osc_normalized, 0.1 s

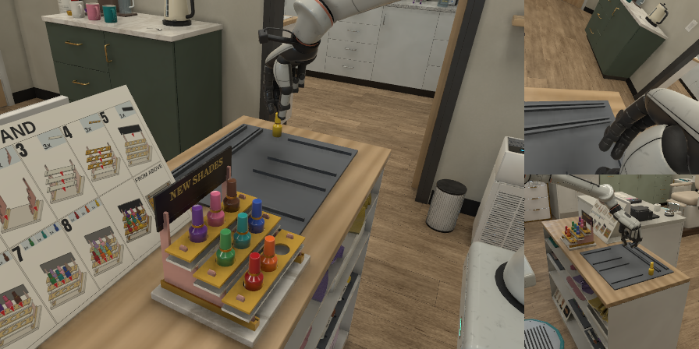R 682 -246 149, -1 1 -100, 70 -71 -1, 21, tips 21 45 177, 34 88 178, 9 87 178, -14 57 94, -31 55 84. Base. Camera 299 673 509, 36 -79 -49, -90 -44 4

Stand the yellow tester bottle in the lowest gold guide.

[0.061, -0.135, -0.016, -0.001, -0.007, 0.015, 0.69, 0.000, 0.000, 0.000, 0.000, 0.000, 0.000, 0.000, 0.000, 0.000, 0.000, 0.000, 0.000, 0.000, 0.000, 0.000, 0.000, 0.000, 0.000]
